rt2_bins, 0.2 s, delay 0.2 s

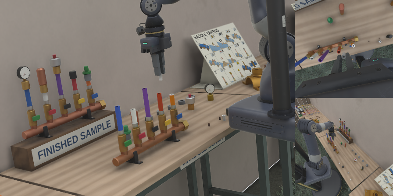R 310 315 252, 0 -1 -100, 25 -97 1, 14. Base. Camera -971 1297 562, 79 -57 -24, -60 -79 -13

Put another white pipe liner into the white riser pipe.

0 118 165 130 128 128 128 235 128 128 128
